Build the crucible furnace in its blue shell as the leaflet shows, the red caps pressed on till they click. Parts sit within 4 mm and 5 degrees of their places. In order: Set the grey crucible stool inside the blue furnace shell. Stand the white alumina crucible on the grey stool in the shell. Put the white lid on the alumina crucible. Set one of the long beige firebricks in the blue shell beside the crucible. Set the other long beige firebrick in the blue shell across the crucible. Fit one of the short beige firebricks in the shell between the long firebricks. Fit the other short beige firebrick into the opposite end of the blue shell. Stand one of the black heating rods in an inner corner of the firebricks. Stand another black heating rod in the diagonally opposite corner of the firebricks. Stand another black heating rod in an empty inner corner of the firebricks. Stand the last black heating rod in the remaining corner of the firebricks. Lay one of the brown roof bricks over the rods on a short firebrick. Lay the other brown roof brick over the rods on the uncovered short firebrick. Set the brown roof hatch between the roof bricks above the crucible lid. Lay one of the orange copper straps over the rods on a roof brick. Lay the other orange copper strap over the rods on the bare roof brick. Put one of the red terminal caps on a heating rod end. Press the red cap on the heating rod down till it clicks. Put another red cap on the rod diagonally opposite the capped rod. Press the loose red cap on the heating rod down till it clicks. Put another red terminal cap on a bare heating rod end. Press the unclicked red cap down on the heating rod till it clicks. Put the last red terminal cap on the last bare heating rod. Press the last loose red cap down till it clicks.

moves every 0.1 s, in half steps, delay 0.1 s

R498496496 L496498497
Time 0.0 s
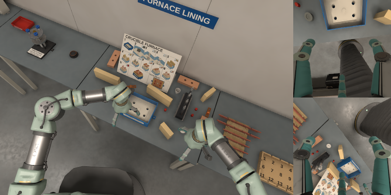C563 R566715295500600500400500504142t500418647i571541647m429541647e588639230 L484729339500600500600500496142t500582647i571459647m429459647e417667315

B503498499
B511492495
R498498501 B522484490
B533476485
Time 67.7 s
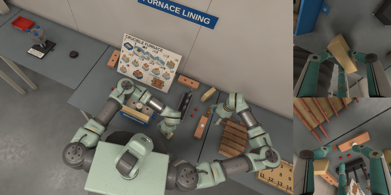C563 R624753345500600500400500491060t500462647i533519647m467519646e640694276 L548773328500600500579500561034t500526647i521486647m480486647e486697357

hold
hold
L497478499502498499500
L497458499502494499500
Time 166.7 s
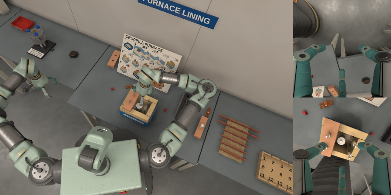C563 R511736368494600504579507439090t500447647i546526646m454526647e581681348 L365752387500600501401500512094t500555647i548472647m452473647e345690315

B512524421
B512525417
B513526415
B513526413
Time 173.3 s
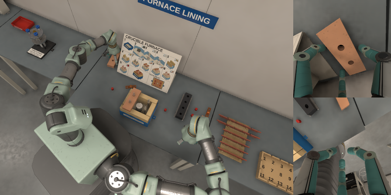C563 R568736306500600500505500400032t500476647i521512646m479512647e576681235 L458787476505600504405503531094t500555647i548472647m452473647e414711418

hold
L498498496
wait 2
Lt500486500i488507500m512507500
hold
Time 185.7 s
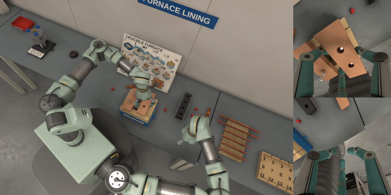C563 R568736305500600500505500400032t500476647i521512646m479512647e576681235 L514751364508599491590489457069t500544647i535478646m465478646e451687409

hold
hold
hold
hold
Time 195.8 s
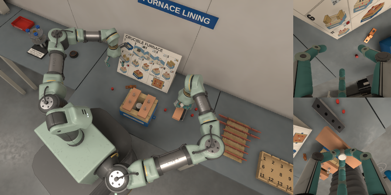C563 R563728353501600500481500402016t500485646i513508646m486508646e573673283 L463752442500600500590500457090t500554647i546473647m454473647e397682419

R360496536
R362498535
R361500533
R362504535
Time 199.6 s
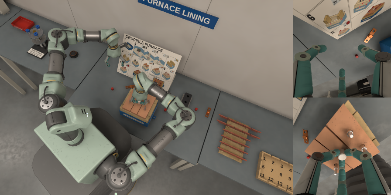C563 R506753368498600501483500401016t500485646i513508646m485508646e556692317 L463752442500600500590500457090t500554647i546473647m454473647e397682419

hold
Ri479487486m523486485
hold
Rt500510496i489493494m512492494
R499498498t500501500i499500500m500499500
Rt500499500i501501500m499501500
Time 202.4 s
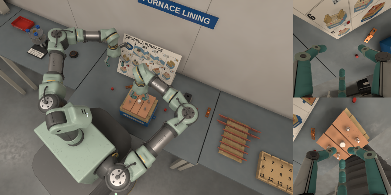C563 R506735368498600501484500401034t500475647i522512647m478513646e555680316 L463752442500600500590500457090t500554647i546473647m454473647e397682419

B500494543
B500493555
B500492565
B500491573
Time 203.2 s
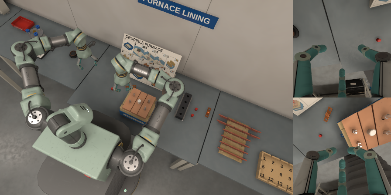C563 R478735382498600500518500402034t500475647i522512647m478513646e544680348 L413752436500600500600500491090t500554647i546473647m454473647e361682394

B500492563
B500493552
B500495540
B500497525
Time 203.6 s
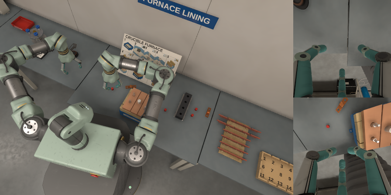C563 R464735385498600500535500406034t500475647i522512647m478513646e533680363 L390752427500600500600500508090t500554647i546473647m454473647e345682376

hold
hold
hold
hold
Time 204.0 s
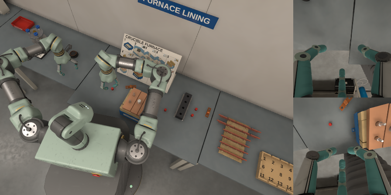C563 R461735385498600500538500407034t500475647i522512647m478513646e530680367 L386752425500600500599500511090t500554647i546473647m454473647e342682371

hold
R515500508i499500500
R528506522500502500500t500505498i493496497m506496498
R551524542500506500500t500502500i498499500m502499500
R565546558500510500500t500506498i493496497m507496497
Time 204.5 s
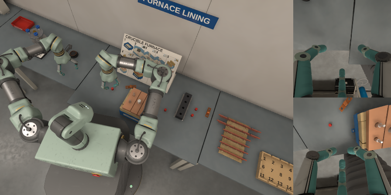C563 R463735386498600500537500407032t500476646i520512646m479512646e531680366 L386752425500600500599500511090t500554647i546473647m454473647e342682371

R578566567502514499500t500498501i502501501m499501501
R581578572501516497500t500499501m498501501
R582584569501518497500
R578588567501518497500
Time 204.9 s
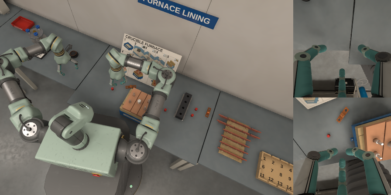C563 R473744396498600500531500405027t500478646i518510646m482511646e537685365 L386752425500600500599500511090t500554647i546473647m454473647e342682371

R571598561502518499500
R563606554502518499500
R548612541502516499500
R538610528502514499500
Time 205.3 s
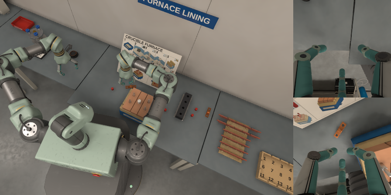C563 R485760407499600500522500402030t500477647i520511646m480512646e541694363 L386752425500600500599500511090t500554647i546473647m454473647e342682371

R523596516502510499500
R512572507
R504544500502504499500
hold
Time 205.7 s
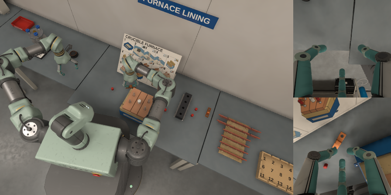C563 R490776411500600500515500401030t500477647i520511646m480512646e540705363 L386752425500600500599500511090t500554647i546473647m454473647e341682371

hold
R501500497500500500500
hold
hold
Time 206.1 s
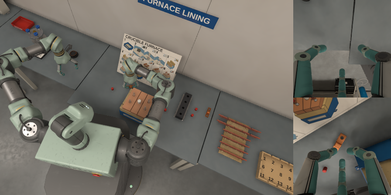C563 R490779411500600500514500401030t500477647i520511646m480512646e540706363 L386752425500600500599500511090t500554647i546473647m454473647e341682371

hold
Rt500490500i495497501m505497501
hold
Rt500489500i495497501m505497501
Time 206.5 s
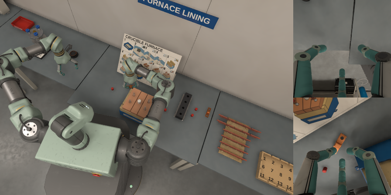C563 R490779411500600500514500401031t500472647i518510647m482511647e540706363 L386752425500600500599500511090t500554647i546473647m454473647e342682371

Rt500490500i495497501m505497501
Rt500493500i495497501m505497501
Ri494497500m506496500
Ri494497498m506496498
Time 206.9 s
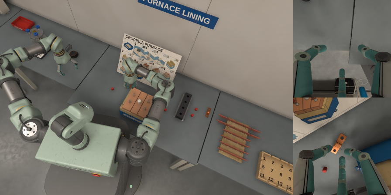C563 R490779411500600500514500401029t500461647i512507648m487508648e540706363 L386752425500600500599500511090t500554647i546473647m454473647e342682371

Rm505497498
hold
hold
R503510496
R505526497
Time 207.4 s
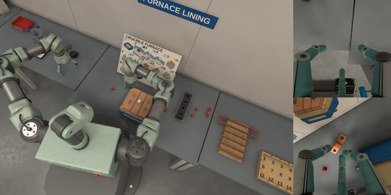C563 R490779411500600500514500401022t500460647i508504646m493504647e540706363 L386752425500600500599500511090t500554647i546473647m454473647e342682371

R505540497
R505544497
R504538498
R501530497
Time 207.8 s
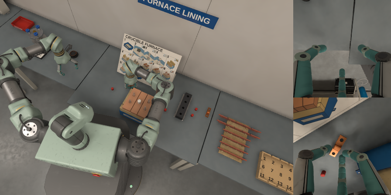C563 R490784411500600500514500401022t500461647i508504646m493504647e539710362 L386752425500600500599500511090t500554647i546473647m454473647e342682371

R501518497
hold
hold
hold
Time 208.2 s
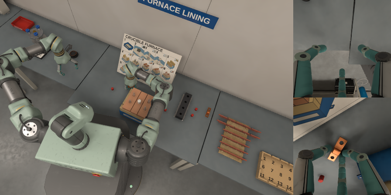C563 R490788411500600500515500401022t500461647i508504646m493504647e538712362 L386752425500600500599500511090t500554647i546473647m454473647e342682371

hold
Rt500513500
hold
hold
Rt500508499i499499500
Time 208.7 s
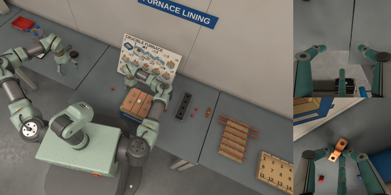C563 R490788411500600500515500401017t500469647i508505646m493504647e538712362 L386752425500600500599500511090t500554647i546473647m454473647e342682371

Rt500511497i498498500
Rt500513496i497496500m501497499
Rt500514495i497494499m501495499
Rt500514495i496491498m502492498
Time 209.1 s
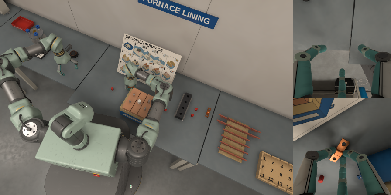C563 R490788411500600500515500401015t500473647i507507648m493507647e538712362 L386752425500600500599500511090t500554647i546473647m454473647e342682371

Rt500514494i496489496m502490497
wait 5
R499498498
hold
hold
R501480497
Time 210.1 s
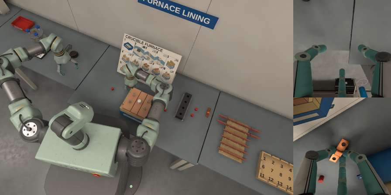C563 R490788411500600500515500401014t500473647i507506648m492506647e538712362 L386752425500600500599500511090t500554647i546473647m454473647e342682371

R501460497500498500500
R503428496500488500500
R504406494500476500500
R504388489500466500500e517434503
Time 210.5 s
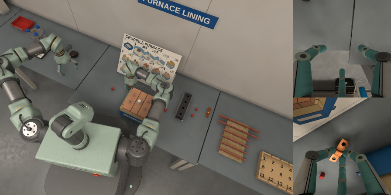C563 R490784411500600500516500401014t500473647i507506648m492505647e539709362 L386752425500600500599500511090t500554647i546473647m454473647e342682371

R503384483500458500500e520428499
R505388478500454500500
R505394473500452500500
R508402465500452500500
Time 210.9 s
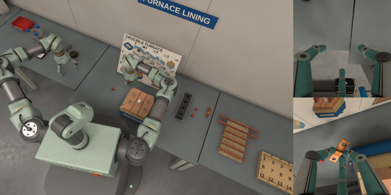C563 R490767410500600500536500407014t500473647i507506648m492505647e543698362 L386752425500600500599500511090t500554647i546473647m454473647e341682371

R509408458500454500500
R510416447500454500500
R512426437498454501500
R514438422498452501500
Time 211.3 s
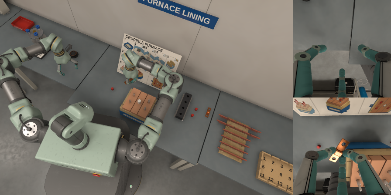C563 R491752404500600501559500419014t500473647i507506648m492505647e547687360 L386752425500600500599500511090t500554647i546473647m454473647e341682371

R516450413498452501500
R518460403500454500500
R520468397500456500500
R520474402500460500500
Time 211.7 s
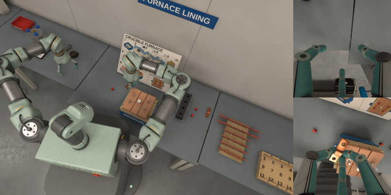C563 R493744391500600500578500437014t500473647i507506648m492505647e554680355 L386752425500600500599500511090t500554647i546473647m454473647e342682371

R517482410498466501500
R514492427498474501500
R511498444498482501500
R508502465500490500500
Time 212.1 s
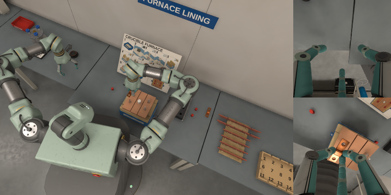C563 R496741377500600500589500454014t500473647i507506648m492505647e561677350 L386752425500600500599500511090t500554647i546473647m454473647e342682371

hold
hold
R500498496
hold
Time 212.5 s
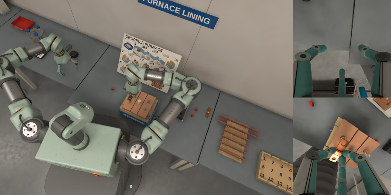C563 R497741373500600500591500458014t500473647i507506648m492505647e563678349 L386752425500600500599500511090t500554647i546473647m454473647e342682371

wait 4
R500502500498500496500
R500506500497500495500
R498510501496498491500
R498510501496498491500
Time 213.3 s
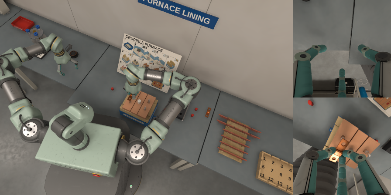C563 R497742373501600499591499458014t500473647i507506648m492505647e562678349 L386752425500600500599500511090t500554647i546473647m454473647e342682371

R497512499
R499514498498500496500
R501518497
R501522497
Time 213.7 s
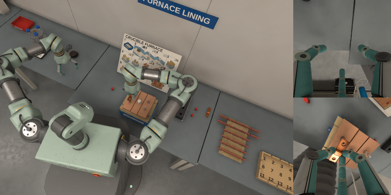C563 R496744373505600497591494459014t500473647i507506648m492505647e559678351 L386752425500600500599500511090t500554647i546473647m454473647e342682371

R501524497
R501526497
R501520497
hold
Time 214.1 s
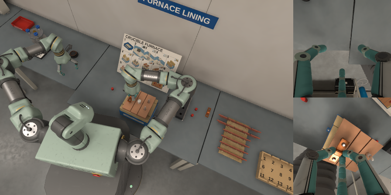C563 R496748373506600497591494459014t500473647i507506648m492505647e559680352 L386752425500600500599500511090t500554647i546473647m454473647e342682371

hold
hold
hold
Rt500501500i500499499m501499500
Rt500501500i500499500m500499500
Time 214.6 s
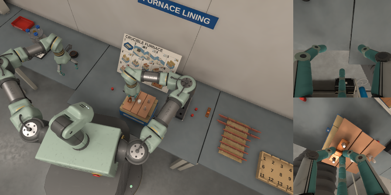C563 R496750373506600497591494459015t500472647i507506648m492506648e559681352 L386752425500600500599500511090t500554647i546473647m454473647e342682371

Rt500499500i501500500m499500500
Rt500498500i502501500m497501500
Rt500497500i503501500m496502500
Rt500495499i508504499m492504499
Rt500487499i521511499m481510499
Rt500487499i522511499m480511499
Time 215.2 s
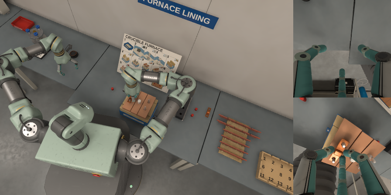C563 R496750373506600497591494459023t500468647i510508648m488508647e559681352 L386752425500600500599500511090t500554647i546473647m454473647e342682371

Rt500493500m485508500
Rt500501500
R503490496t500505500i503501500
R503470496t500506500
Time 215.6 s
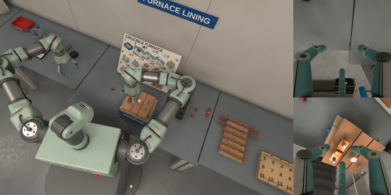C563 R496750373506600497591494459059t500457647i531518647m470518647e559681352 L386752425500600500599500511090t500554647i546473647m454473647e342682371

R516452497500506500500t500505500
R547442497500518500500
R578448496500534500500
R602462496501544502500
